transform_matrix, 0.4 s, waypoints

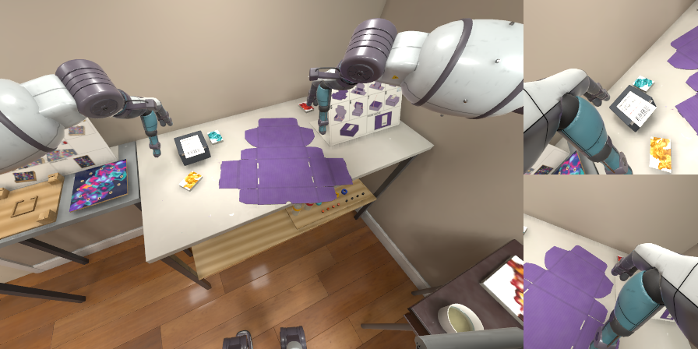R 662 -217 1125, 0 0 -100, 100 0 0, 119, tips 21 -14 152, 30 130 154, 6 130 155. L 649 285 1076, 0 0 -100, -100 0 0, 119, tips 22 14 152, 30 -130 154, 6 -130 154. Base. Head -4 53. Camera 141 -2 1511, 60 -4 -80, -7 -100 0
right matrix: 0.000 1.000 -0.001 0.662 1.000 0.000 -0.003 -0.217 -0.003 -0.001 -1.000 1.125; gripper: 0.119; thumb: 0.021 -0.014 0.152; index: 0.030 0.130 0.154; middle: 0.006 0.130 0.155
left matrix: 0.001 -1.000 -0.003 0.649 -1.000 -0.001 -0.003 0.285 0.003 0.003 -1.000 1.076; gripper: 0.119; thumb: 0.022 0.014 0.152; index: 0.030 -0.130 0.154; middle: 0.006 -0.130 0.154
base: 0.000 0.000 0.000
head: -0.071 0.921

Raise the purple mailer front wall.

right matrix: 0.000 1.000 0.000 0.660 1.000 0.000 0.000 -0.219 0.000 0.000 -1.000 1.125
left matrix: 0.001 -1.000 0.000 0.647 -1.000 -0.001 -0.001 0.283 0.001 0.000 -1.000 1.078
base: -0.018 -0.046 0.055
